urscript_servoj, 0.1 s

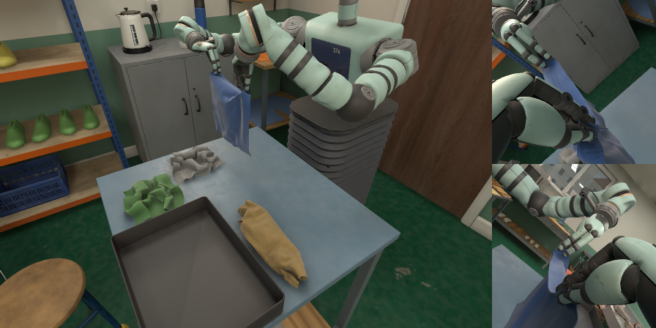R joints 67 57 -30 90 153 -80 -25, 517 -111 276, -7 54 -84, 5 84 54, 0, tips 12 37 105, 18 41 105, 3 42 107. L joints 84 39 -31 83 139 -118 12, 517 61 277, -8 0 -100, 0 100 0, 0, tips 15 -34 106, 23 -42 105, 7 -41 106. Torso joints 201. Base. Camera 912 711 576, -42 -68 -60, -85 53 -1
servoj([1.1655, 0.9886, -0.5275, 1.5710, 2.6658, -1.3982, -0.4284]) # right
rq_move(255) # right
set_thumb([0.012, 0.037, 0.105]) # right
set_index([0.018, 0.041, 0.105]) # right
set_middle([0.003, 0.042, 0.107]) # right
servoj([1.4610, 0.6760, -0.5352, 1.4452, 2.4227, -2.0588, 0.2158]) # left
rq_move(255) # left
set_thumb([0.015, -0.034, 0.106]) # left
set_index([0.023, -0.042, 0.105]) # left
set_middle([0.007, -0.041, 0.106]) # left
set_torso([0.201])
set_base([0.000, 0.000, 0.0000])

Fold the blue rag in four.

servoj([1.1608, 0.9766, -0.5310, 1.5555, 2.6599, -1.4020, -0.4413]) # right
set_thumb([0.016, 0.067, 0.091]) # right
set_index([0.015, 0.022, 0.095]) # right
set_middle([0.004, 0.030, 0.100]) # right
servoj([1.4480, 0.6693, -0.5335, 1.4357, 2.4080, -2.0561, 0.1974]) # left
set_thumb([0.016, -0.058, 0.095]) # left
set_index([0.016, -0.030, 0.100]) # left
set_middle([0.005, -0.032, 0.102]) # left
set_base([0.000, 0.000, -0.0001])
